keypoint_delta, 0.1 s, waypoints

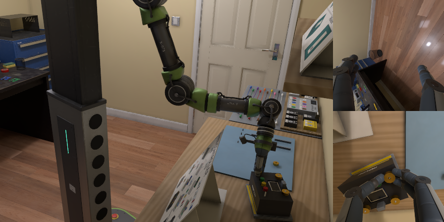R 370 670 967, 1 100 0, 39 0 92, 15, tips 0 -16 144, 12 16 145, -12 16 145. L -614 703 1834, 5 74 67, -11 67 -73, 126, tips 0 75 145, 12 -74 147, -12 -74 147. Base. Camera 1620, 1 41 91, 100 -3 0

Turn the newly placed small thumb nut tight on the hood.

R502500500497499517499499482t500507498i500495498m500495498 L501499500499501499500501500 B500500500
